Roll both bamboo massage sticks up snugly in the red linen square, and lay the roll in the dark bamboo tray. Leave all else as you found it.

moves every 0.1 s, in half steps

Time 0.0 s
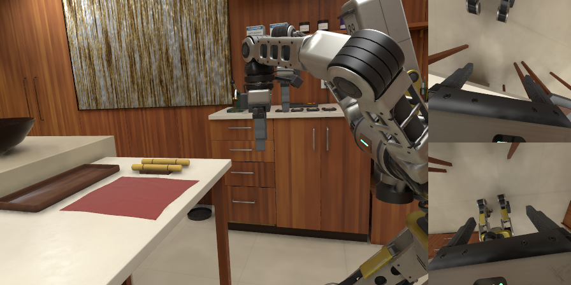C512 R554531505500600500520500598110e602494556 L526543440500600500481500402110e556501376

hold
B503500500
B511500498
B522500497
B534500495
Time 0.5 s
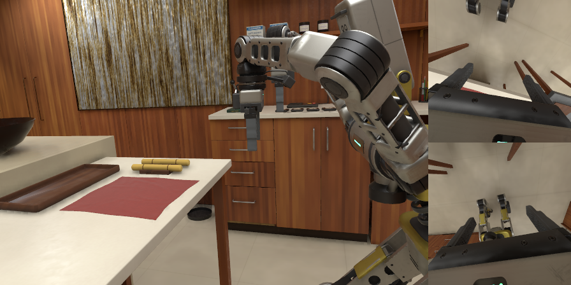C512 R549531507500600500520500598110e598494557 L520543442500600500480500402110e551501377

B543500494
B551500492
B558499492
B563499491
B565499491
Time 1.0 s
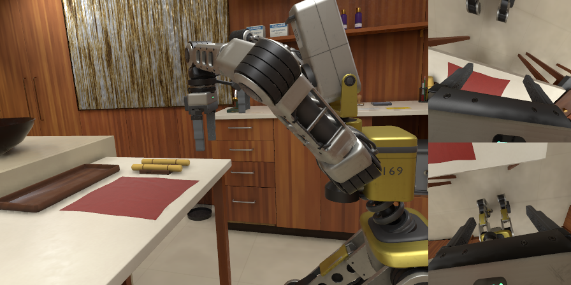C512 R520531516500600500523500597110e573494564 L489543452500600500477500403110e521501385

B566500490
B565500490
B562499491
B557499492
B550500493
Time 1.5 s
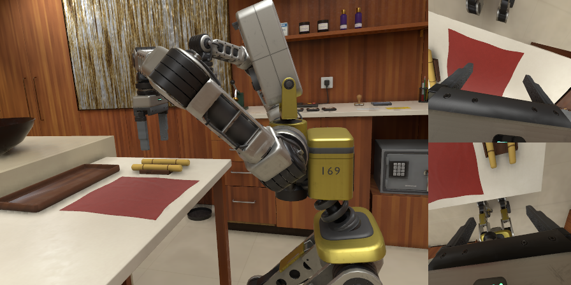C512 R489531526500600500527500596110e543494573 L456543463500600500474500403110e485501396

B542500494
B532500495
B522500496
B511500498
hold
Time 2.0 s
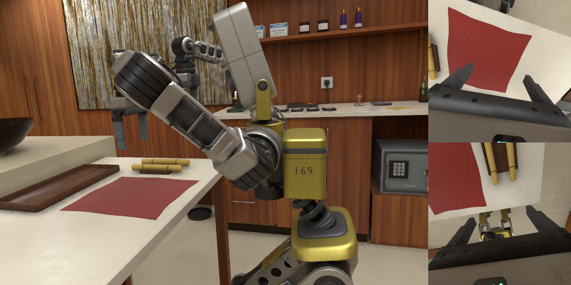C512 R477531531500600500528500596110e529494578 L443543468500600500472500404110e468501402

hold
hold
hold
R496502503500500500495 L500502504500496500494
R483508511499500497500 L508506524499476497500
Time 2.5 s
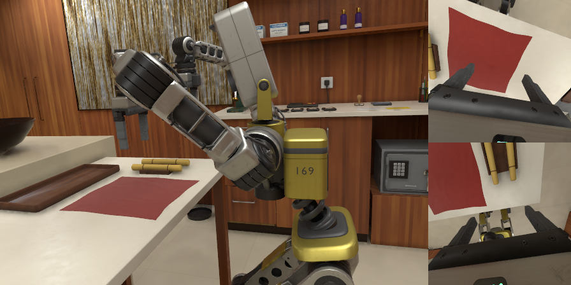C512 R477531531500600500528500596105e529494578 L444543469500600500476500403104e468501402

R466518523499500497491 L514512548500452496493
R447530538498500495500 L516516560500434496500e504476549
R434536545497502492489 L518516561501426494494e509474552
R424540551497502487500 L517516558502422492500e511478548
R418544554496500487489 L514516555504420493495e512482542
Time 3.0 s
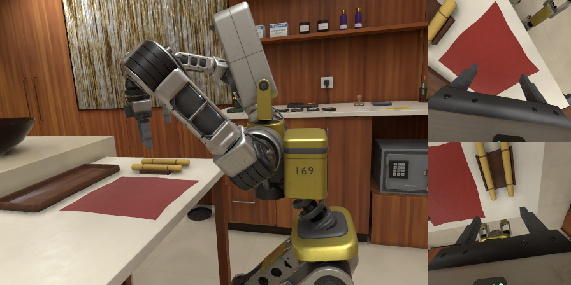C512 R460540542509600497529500596075e519499579 L448548485506600502540500408087e470495414

R417546556496500487500 L514512552503420495500e515482537
R417546556496502487489 L515512550505422496496e518480534
R418548554497502487500 L514514548506422497500e515486528
R421550553497502487491 L515512546506420497495e506492523
R428552548497500489500 L515512546506420497500e506494523
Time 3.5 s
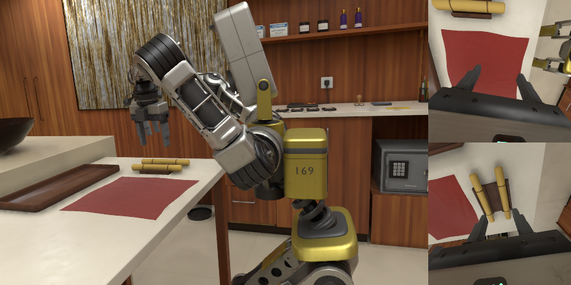C512 R438553557522597493530500595054e499510573 L452551498504599511592500460078e473491423

R439552540497500492494 L514512548508422497495e508492524
R453552530500500496500 L514512548507422499500e515490528
R467550521501500498497 L514512548507420499495e517490532
R482544513501500498500 L514514548508420502500e517492533
R493534505 L515514550508420502494e518492539
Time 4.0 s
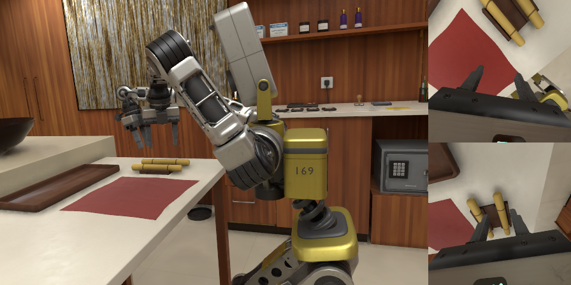C512 R429566564526596492530500595045e486523565 L456555511493598517595501532062e477489432

R498520499 L516514551508420502500e520494549
L515516553507422504494e528494559
L516520556504422505500e529498569
R500498500 L515522557503422506493e521508576
L517530558504430505500e512520576
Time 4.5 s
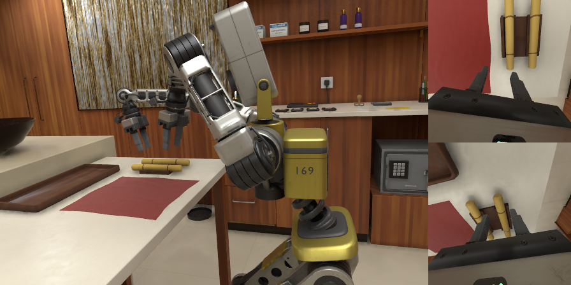C512 R429568564525596492530500595045e486523566 L461560526478597512549501587049e484488449

L516536556504444505496e506528571
L511538540503466504500e492528550
L507534522e481524524
L501520507
hold
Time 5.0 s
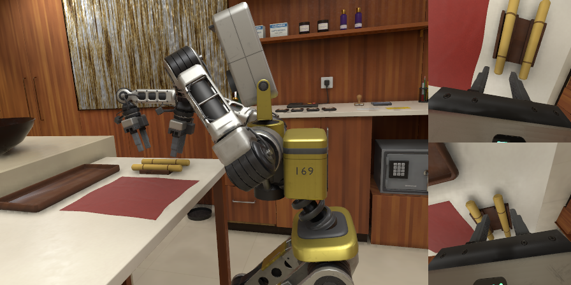C512 R429568564525596492530500595045e486524566 L463568533474596508530500595045e482494460

hold
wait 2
R499522502 L496522503
R499544502 L493542505
R498554504 L495552504e481522515
R498548504 L497550501500498500500e474524511
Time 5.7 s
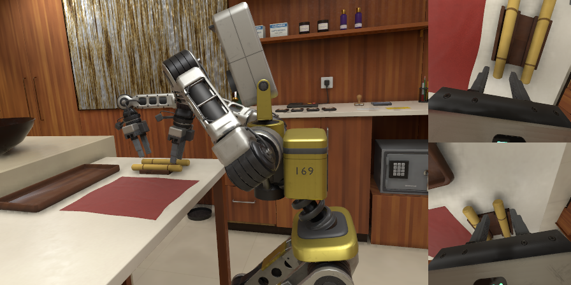C512 R429575564525596492530500595045e487526568 L462575534474596508530500595045e480497462

R499540502 L500542500
R500532500 L499530502
R500518500 L500518500
R500506500500500500460 L500508500500500500460e488508501
R500500500500500500460 L500500500500500500460
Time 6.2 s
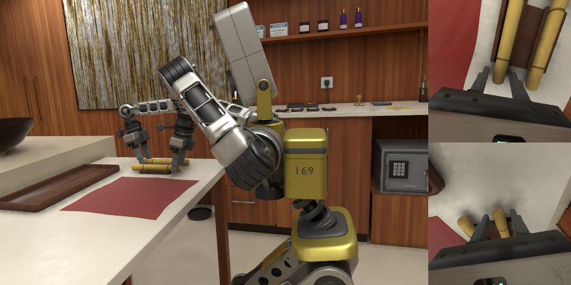C512 R429582564526596492530500595044e487528570 L462582534474596508529500596033e476501464

R499498502500500500460 L500496500500500500467
R500498500500500500490
R500498500500500500490
R500498500500500500490
R500498500
hold
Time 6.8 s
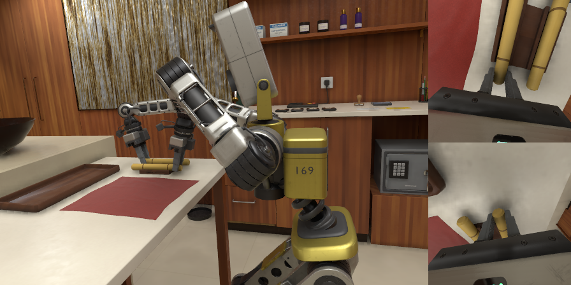C512 R428582564525596492530500595024e487528570 L462582534474596508529500596024e476501464

hold
hold
R500472496 L500472496
R502444488500504500500 L498444486500504500500
R512438463500520500500 L490438445500520500500
R524454440500538500500 L481454407500538500500
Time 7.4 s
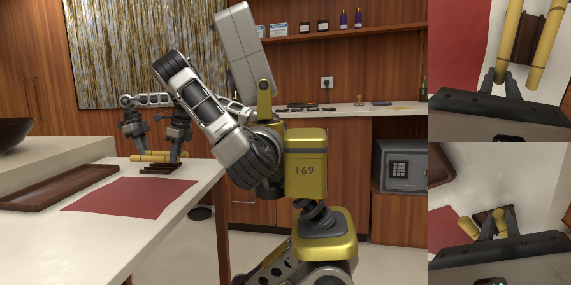C512 R430572559524597490540500592024e488524569 L460572526475596510539500592024e475497456

R533474432500554500500e539458525 L472474389500554500500
R538492434498562499500e545460530 L468492389498562499500
R544502437498564499500 L463502398498564499500
R545502435498566499500 L460504407500566500500
R546502434498566499500 L459502414499566502500
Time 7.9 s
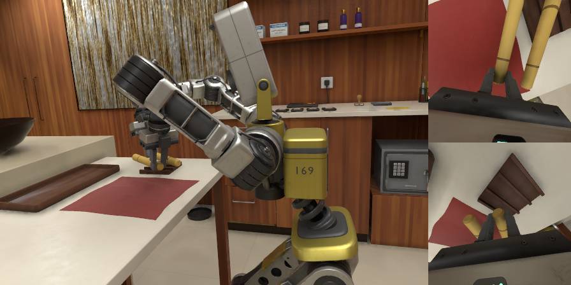C512 R441570541514597478584500554024e500514577 L450570498486596523584499554024e462501419

R547502432498566499500e544464511 L458500420499564502500
R547502427498566499500e541458499 L458502424500564500500
R546502420498566499500e533464497 L459502427500566500500
R545502413501566498500e523468490 L460502430499566502500
R542502405500564500500e517460468 L462504431499566502500
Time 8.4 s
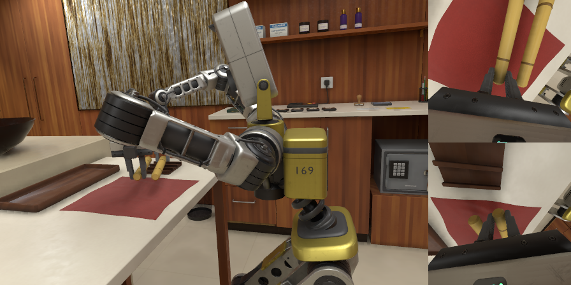C512 R453571519499597474600500496024e510504577 L439571478501596527600500496024e459517395

R540512397498560499500e509450444 L466514431500562500500
R534526400498554499500 L471526433500554500500
R520540431498532499500 L483540451499532502500
R508550463498512499500 L495550470
R500546487 L499544488500502500500
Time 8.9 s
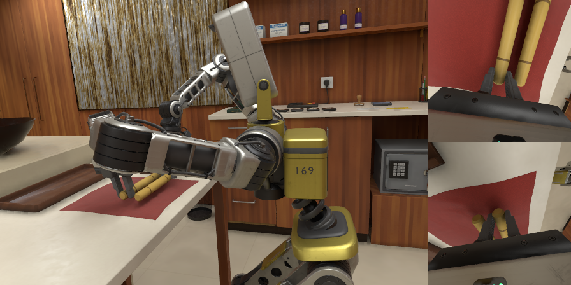C512 R459580500491596475594500465024e508495563 L434580465509596525594500465024e459527386

R498532495 L500532496e501504498
R500516500 L501516498e502496501
L502504501e499500502
hold
R500500500
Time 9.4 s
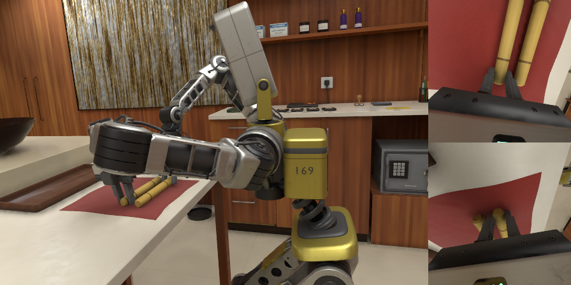C512 R459583500491596475594500465024e506496562 L434583465509596525594500465024e459528385

R500500500500500500510 L500500500500500500510
R501500503500500500507 L498500499500500500507
R500496504 L497496496
R501478503 L500472496
R506458501 L507448495
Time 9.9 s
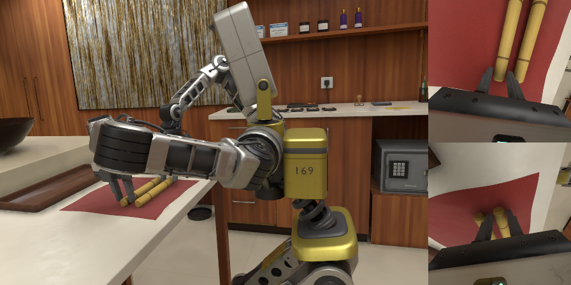C512 R459580500491596475594500465031e507496562 L434579464509596525594500465031e460528385

R524450501505500498500 L532448481495500502500
R545456501513500496507e540468484 L558462462489500503506
R560474502522500493500e533468475 L572480452481500506500
R566496503525500491508e517480475 L577496447475500509503
R562520503525500491500e502488470 L576510449472500510500
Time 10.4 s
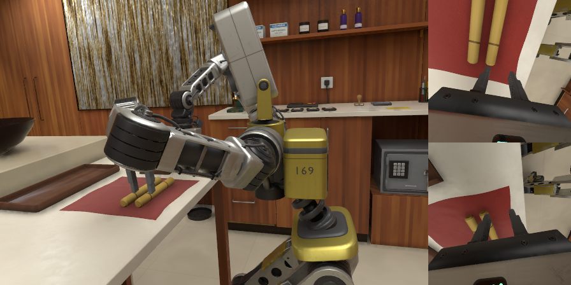C512 R471573501495599489594500465041e515489559 L449573454504599512594500465040e467524378

R551534502522500491500e495488461 L570520453476500508500
R531542500514500494500 L549538467484500505500
R513544500506500497500 L524554483493500501500
R504540500 L508550493
R500530500 L503536499
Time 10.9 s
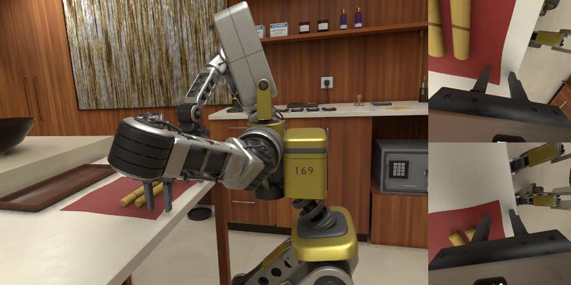C512 R479584501500600500594500465041e511488552 L460584446500600500594500465040e469526375

R500518500 L502522501
R497510501500500500460 L500512500500500500460
L497508501
R496510503 L496508500
hold
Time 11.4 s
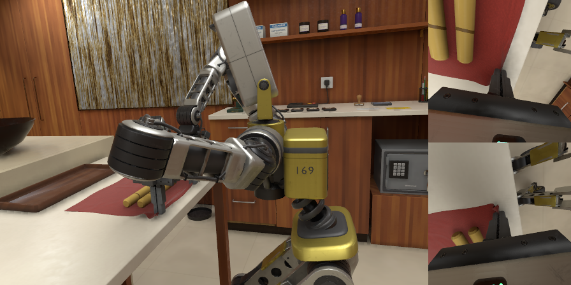C512 R478585501499600500594501465002e510489551 L460585447499600500594501465002e469527375

hold
hold
hold
R496488503 L492488503e502486505
R490466506 L484466505
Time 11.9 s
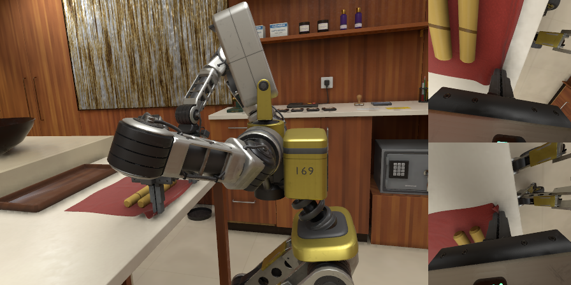C512 R478583501500600500594500465002e511489552 L458583447500600500594500465002e469526375

R479450510 L475450509
R471450512 L467450512
R458460516e499502511 L453460516
R448474518e490508506 L447474520
R442490520e479514505 L442490522
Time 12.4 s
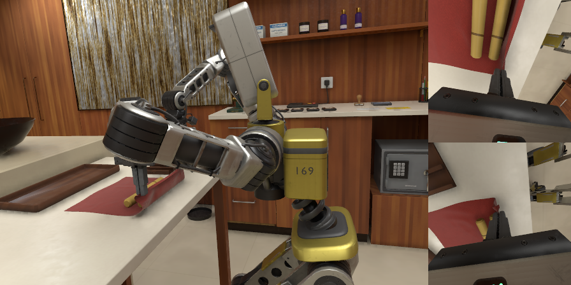C512 R467573505500600500594500465002e511490556 L447573451500600500594500465002e466521381

R442502522e473518504 L440500521
R442512520e470520500 L442512520
R447520520e471520499 L447518520
R458520516 L458520516
R469516511 L469518511
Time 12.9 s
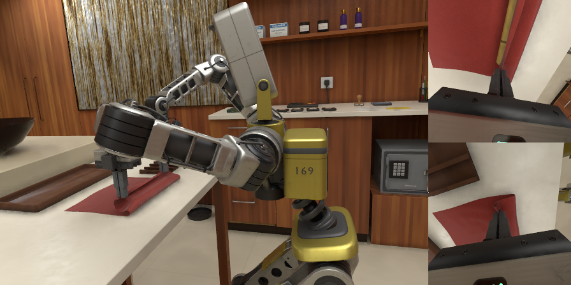C512 R454576511500600500594500465002e504495556 L434576457500600500594500465002e460521389

R481510506 L481512506
R488506505499500502514 L487506504500500500514
R491504504 L489502503
R489504503 L489502503
R484508505 L484508505
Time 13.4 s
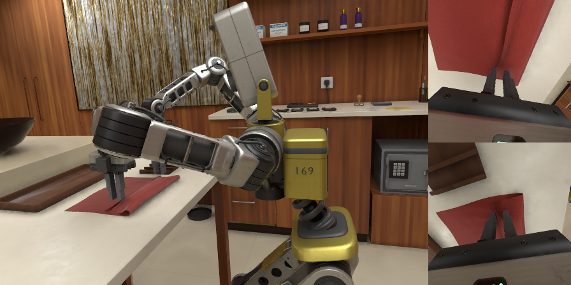C512 R450578512500600500594500465016e501497556 L430578458500600500594500465016e458522391

R478514509 L478514509
R475522509 L477522510
R478520507 L479520510
R487490503496500500500 L488490505504500500500
R498456495489500503500 L503456504510500498500e512486490
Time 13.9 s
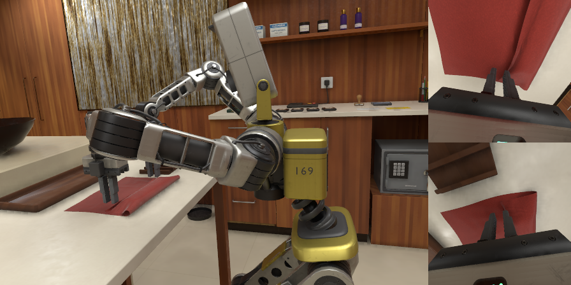C512 R445579513500600498594500465016e498501557 L425579460501600502594500465016e456523394

R527452474480500508500 L537452503519500494500e524492467
R549470453474500511500 L568470504528500490500e530510446
R555486445472500510500 L577488504528500490500e530522441
R553496451476500508500 L571498505522500491500e527520451
R542502463487500504500 L556502504514500494500
